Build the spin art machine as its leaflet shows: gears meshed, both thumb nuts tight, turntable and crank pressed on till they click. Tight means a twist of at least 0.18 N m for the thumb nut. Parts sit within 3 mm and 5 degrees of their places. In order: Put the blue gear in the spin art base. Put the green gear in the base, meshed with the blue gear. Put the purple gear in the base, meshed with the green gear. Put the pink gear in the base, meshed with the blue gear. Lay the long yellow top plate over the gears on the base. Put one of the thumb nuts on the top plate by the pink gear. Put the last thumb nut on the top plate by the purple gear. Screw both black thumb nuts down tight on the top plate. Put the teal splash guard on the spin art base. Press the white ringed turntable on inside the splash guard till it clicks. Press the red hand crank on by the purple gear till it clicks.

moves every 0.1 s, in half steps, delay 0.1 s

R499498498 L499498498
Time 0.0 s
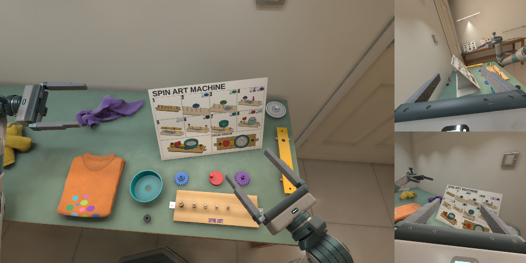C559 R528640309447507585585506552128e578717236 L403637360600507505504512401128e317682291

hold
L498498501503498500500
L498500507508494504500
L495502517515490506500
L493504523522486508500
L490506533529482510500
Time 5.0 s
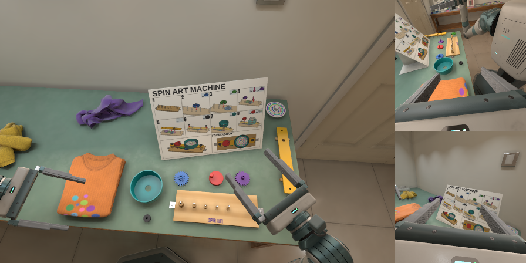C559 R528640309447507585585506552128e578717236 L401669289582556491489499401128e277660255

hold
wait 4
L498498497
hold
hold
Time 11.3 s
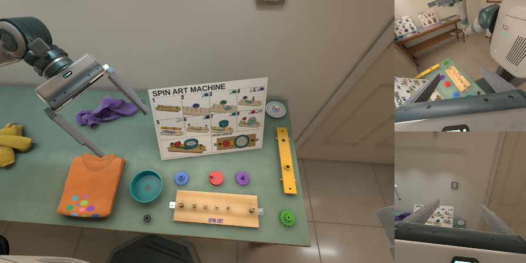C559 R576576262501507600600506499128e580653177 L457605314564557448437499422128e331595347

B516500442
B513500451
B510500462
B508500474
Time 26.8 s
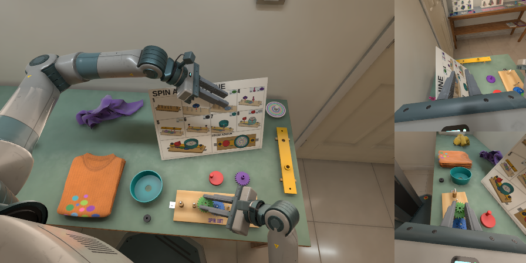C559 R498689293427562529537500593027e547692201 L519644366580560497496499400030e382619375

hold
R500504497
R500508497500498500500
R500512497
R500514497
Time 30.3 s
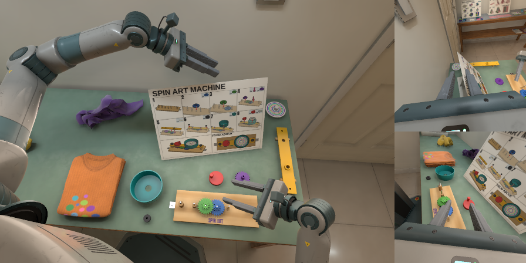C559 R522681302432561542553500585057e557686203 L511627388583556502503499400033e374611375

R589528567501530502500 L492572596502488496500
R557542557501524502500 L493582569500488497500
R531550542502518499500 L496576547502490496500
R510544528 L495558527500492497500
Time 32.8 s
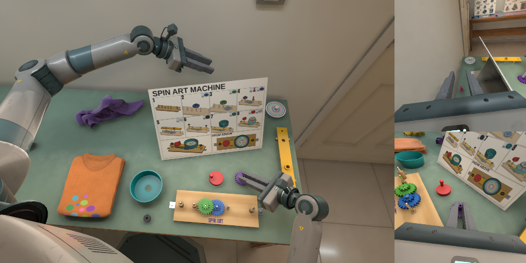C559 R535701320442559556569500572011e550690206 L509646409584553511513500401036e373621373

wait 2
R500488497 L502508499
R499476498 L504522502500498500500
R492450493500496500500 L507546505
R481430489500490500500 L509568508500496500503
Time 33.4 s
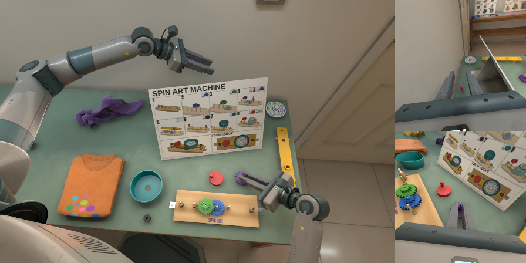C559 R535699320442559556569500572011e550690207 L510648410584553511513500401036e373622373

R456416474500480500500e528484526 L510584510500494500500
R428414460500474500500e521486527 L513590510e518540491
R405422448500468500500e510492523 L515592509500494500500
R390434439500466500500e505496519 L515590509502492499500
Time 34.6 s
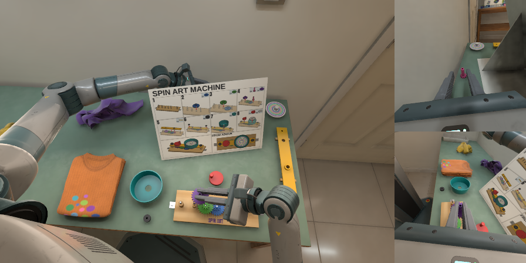C559 R492677296424560524529499596011e553688213 L516687414583553519522499403039e382640368

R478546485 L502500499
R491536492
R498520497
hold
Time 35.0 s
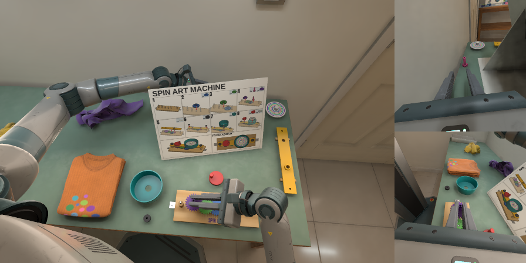C559 R488684293422559518522500597011e551689210 L517688414582553519523500403039e383641368

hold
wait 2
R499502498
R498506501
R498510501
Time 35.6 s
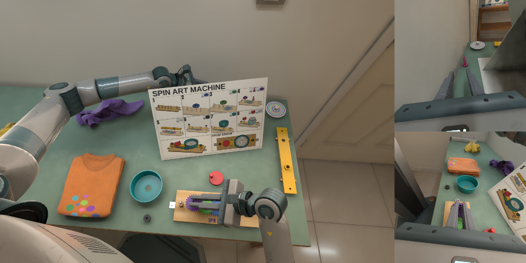C559 R488685293422559518522500597011e551690209 L517687414582553520523500403039e383641368

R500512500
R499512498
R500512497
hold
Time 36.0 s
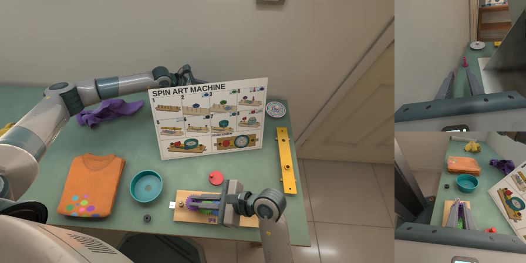C559 R488687294422559518522500597011e550690209 L517687414582553520523500403039e383641368

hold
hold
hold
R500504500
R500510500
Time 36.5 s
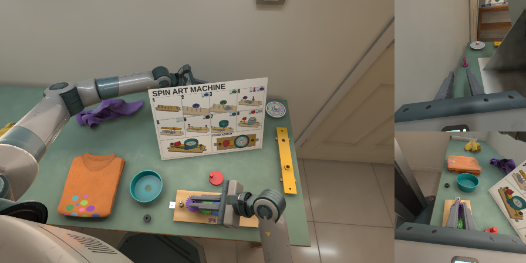C559 R488688294422559518522500597011e550690208 L517687414582553520523500403039e383641368

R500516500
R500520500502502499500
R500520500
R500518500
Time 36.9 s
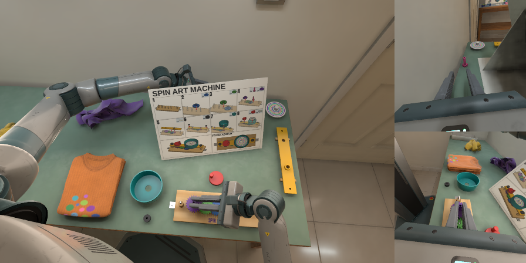C559 R488691294422559518522500597011e550690207 L517687414582553520523500403039e383641368

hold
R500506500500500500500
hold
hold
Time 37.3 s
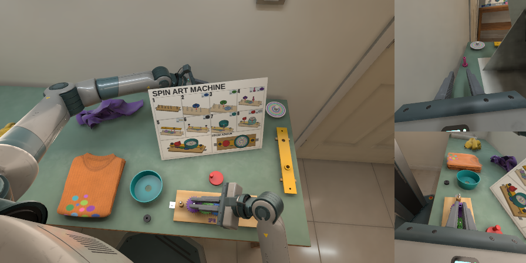C559 R488693294422560519523500597011e549691206 L517687414582553520523500403039e383641368

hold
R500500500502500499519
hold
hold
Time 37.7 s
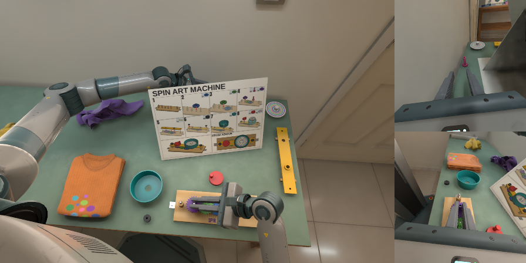C559 R488693294422559519523500597026e549691206 L517687414582553520523500403039e383641368

R499498498500500500500
R500492497 L505496496
R505484496 L516498498500500497500
R515466496500504500500 L534498498
R529446498500510500500 L554500498501500494500
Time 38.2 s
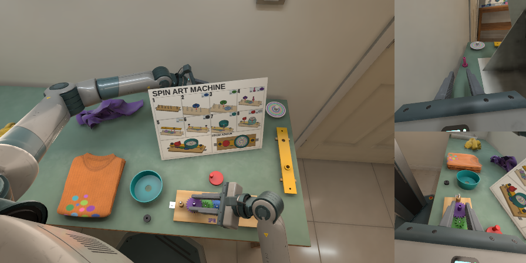C559 R488692294422560519523500597030e549691206 L517687414582553519523500403039e384641368

R548436506500520500500e525484496 L569498497502500493496
R569440517501532502500e525484483 L577498495501500492500
R588452527501542502500e520486471 L577498495501500492500
R601464537501548502500 L575498494502498493500
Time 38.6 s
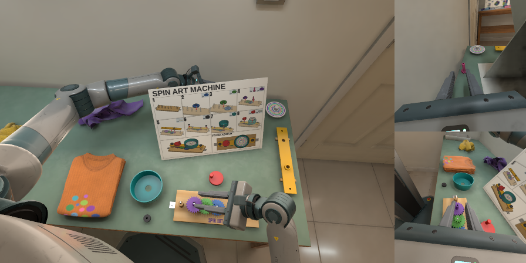C559 R495684295424560526532499595030e553688205 L527688414584550519523499403035e393643368

R610474546501550502506 L563498496502498493497
R617482551502550503500 L549496497
R619490554502550503506 L530496499
R621496553501550502500e500498484 L516496498
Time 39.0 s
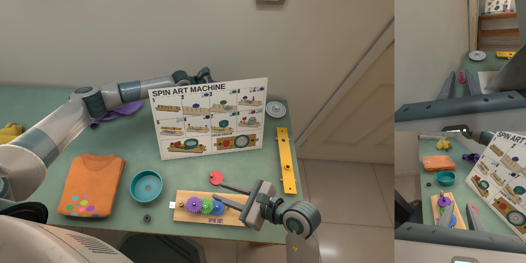C559 R512679302433559546556499583036e556686200 L538688414586547520523499403032e403645367

R622498554501550502505 L504498499502500499500
R622500554503550500500
R623502556503550500506
R623506556503552500500
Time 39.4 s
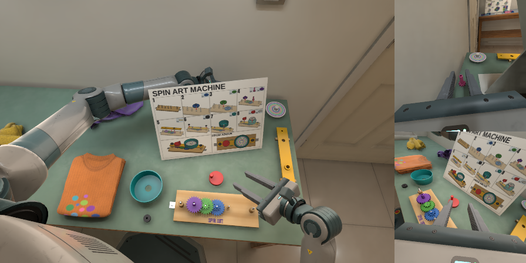C559 R532679310447557562576500565047e557685197 L541688414586546520523500403032e405645366

R623508556503552500506e486510521
R623512556502552499500e483514526
R620516555502550499503e480516533
R619518557502550499500e477518539
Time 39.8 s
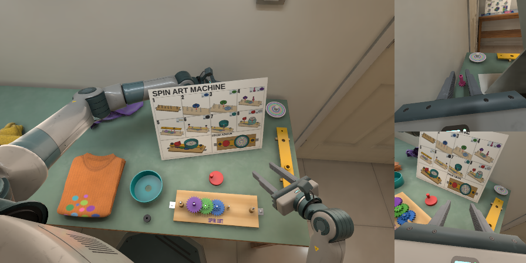C559 R552680320466556575591500541059e555686199 L541688414586546520523500403032e405645366

R613524556503550500500
R607530555503552500500
R591538550502548499500
R572544545502544499500
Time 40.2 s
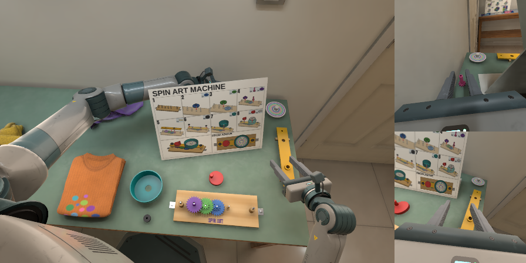C559 R571684329488556582599501514062e552689205 L541688414586546520523500403032e405645366

R547542537502534499500
R525536526502524499500
R510524515
hold
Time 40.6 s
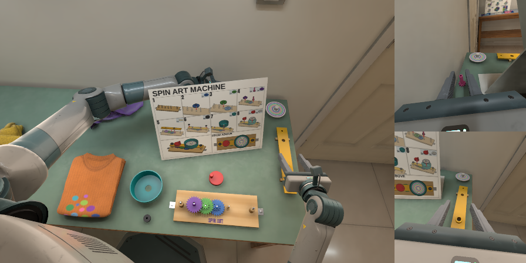C559 R581691335505555583600501494062e545693211 L541688414586546520523500403032e405645366

hold
hold
hold
R499498498 L502504499
L504510499
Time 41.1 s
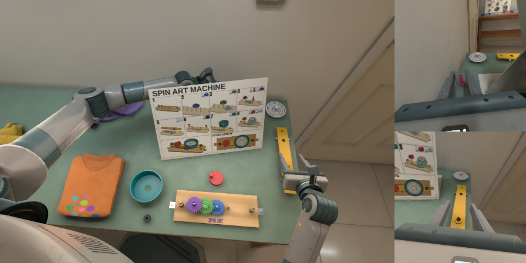C559 R582693336507555583600500491062e543693212 L541688414586546520523500403032e405645366

L508520501
L511528501500500500496
L512532503
L511530501
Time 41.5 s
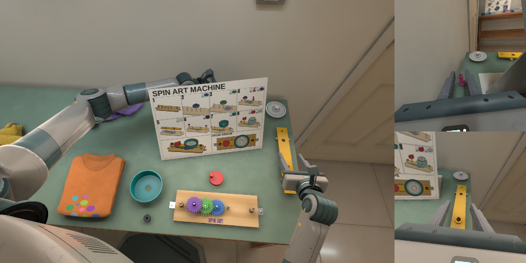C559 R582693336507555583600500491062e543694212 L542691414586546520523499403028e407646365

L511524501
L508520501
hold
hold
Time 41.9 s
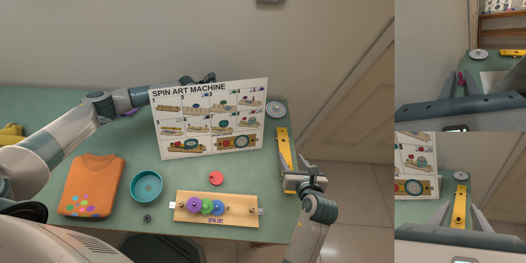C559 R582693336507555583600500491062e543693212 L544695415586546520523500403028e410648364

L500498497
L499498496500500500472
hold
hold
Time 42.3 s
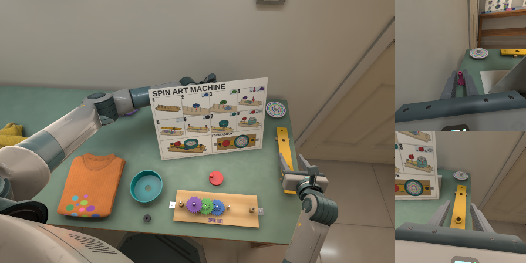C559 R582693336507555583600500491062e543693212 L544696415586546520523499403012e411649364

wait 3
L496486498
L490472497
L475450494
L456434489500502500500
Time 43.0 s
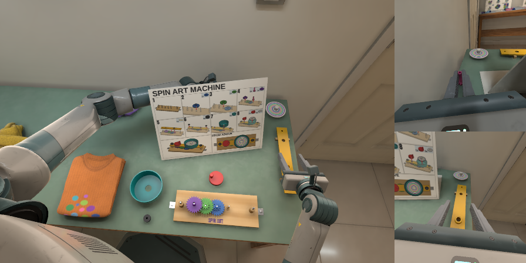C559 R582693336507555583600500491062e543694212 L544695415586546520523500403011e410648364

L426428487500504500500
L401430484500508500500
L381438482500510500500e376464517
L373440481500512500500
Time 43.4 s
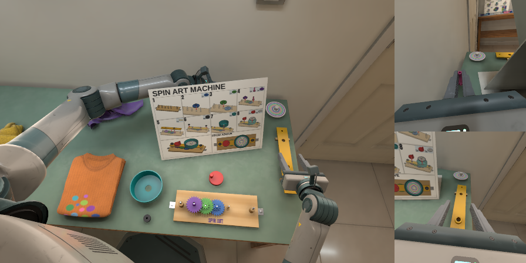C559 R582693336507555583600500491062e543693211 L534685413586546519522500402011e398644367

L378430482500514500500
L392416483500516500500
L418394486499516498500
L442378487499516498500
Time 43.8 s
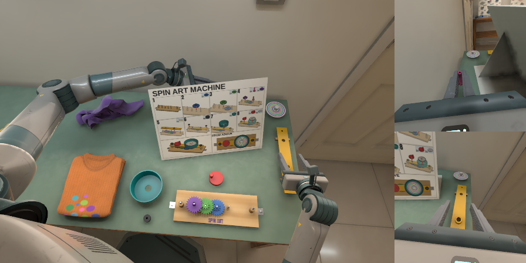C559 R582693336507555583600500491062e543693211 L515675411587546514516500401011e377637369

L466366486499514498500
L484360482500514500500
L500360474500512500500
L510360467500512500500
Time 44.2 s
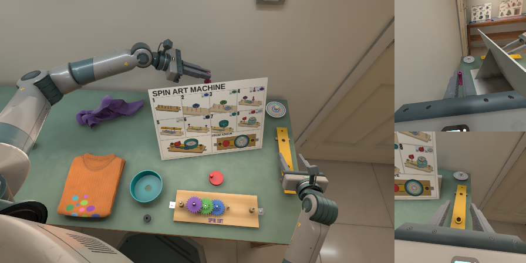C559 R582693336507555583600500491062e543693212 L507655409589546507508500400011e370628371

L520366454500512500500
L524374440500512500500e522440518
L527390418500512500500
L526410398500512500500
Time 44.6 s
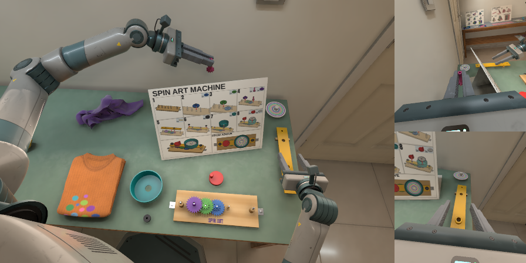C559 R582693336507555583600500491062e543693212 L510633403589546501502500400011e371618373

L523440377500512500500
L520466367500510500500
L518490361500510500500
L516510360500512500500
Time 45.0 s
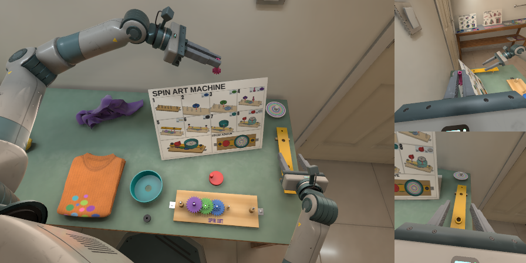C559 R582693336507555583600500491062e543693212 L514622385588546496496500400011e373612375

L518530361500512500500
L517546364499514498500e520528499
L517558370499514498500
L515566374499514498500
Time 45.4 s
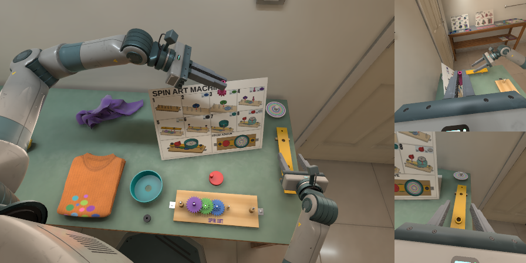C559 R582693336507555583600500491062e543693212 L517625363588546491490500401011e375614375

L514572376500514500500
L514576379500514500500
L514576379500514500500
L512576376498516501500e544568485
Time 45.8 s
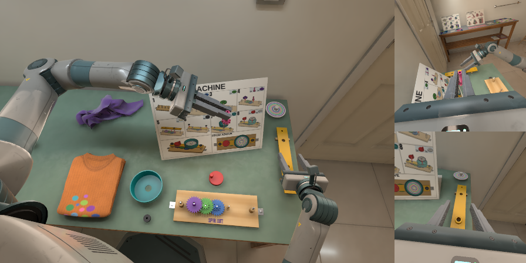C559 R582693336507555583600500491062e543693212 L519637344587546484482500402011e380623374

L509572376498516501500e545568482
L508568374500516500500e547570478
L505566371500514500500e550576473
L504566372500514500500e551580467
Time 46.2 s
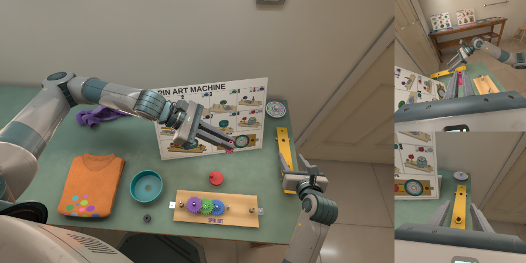C559 R582693336507555583600500491062e543693212 L521649324586546477474500403011e387634371

L502570376500514500500e544584462
L499576383500512500500e536588456
L498586397500510500500e524588450
L496590411499508498500e513584449
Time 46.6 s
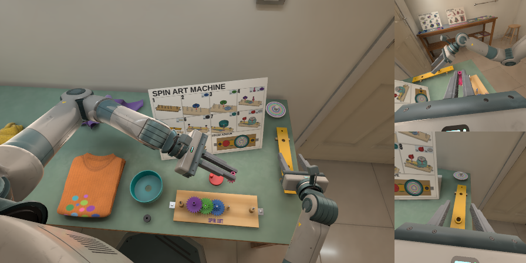C559 R582693336507555583600500491062e543693212 L522659306584546471467500405011e394648365

L495588433e501572453
L496578452e493558459
L496558472
L496540482
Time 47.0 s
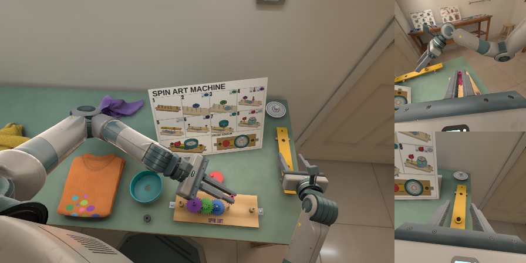C559 R582693336507555583600500491062e543694212 L522675292583546467464499407011e396661358

L497522490
hold
hold
hold
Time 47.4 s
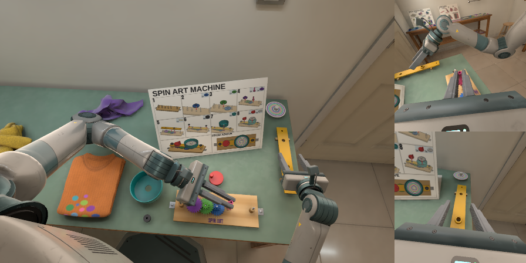C559 R582693336507555583600500491062e543694212 L522680290583546467463499407011e394664355

hold
hold
hold
L498496501
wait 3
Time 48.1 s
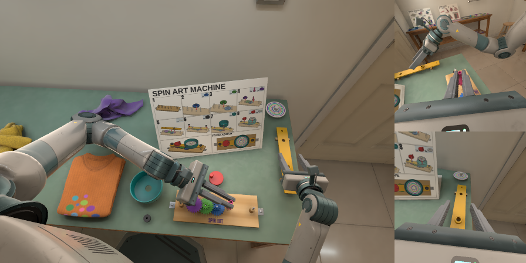C559 R582693336507555583600500491062e543694212 L522680290583546467463499407011e394664355

L497502500501506502500
L497506500500512500500
L498512501500514500500
L499514498500512500500
L500514500500508500500
